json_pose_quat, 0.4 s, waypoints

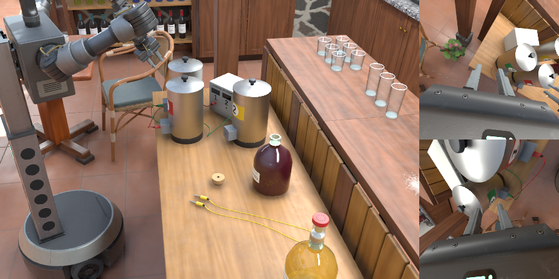R 520 -155 359, 52 14 -84, -84 -8 -53, 35. L 563 218 462, 57 -24 -78, -10 -97 22, 34. Base. Camera -205 -1878 1180, 42 72 -56, 86 -50 0
{"right": {"position": [0.520, -0.155, 0.359], "rotation": [0.235, -0.717, 0.638, -0.154], "gripper": 0.035}, "left": {"position": [0.563, 0.218, 0.462], "rotation": [0.121, 0.944, -0.014, 0.305], "gripper": 0.034}, "base": [0.000, 0.000, 0.000]}

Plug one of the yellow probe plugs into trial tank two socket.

{"right": {"position": [0.525, -0.158, 0.356], "rotation": [0.234, -0.718, 0.638, -0.152]}, "left": {"position": [0.569, 0.215, 0.460], "rotation": [0.121, 0.945, -0.014, 0.303]}, "base": [0.077, -0.006, -0.174]}
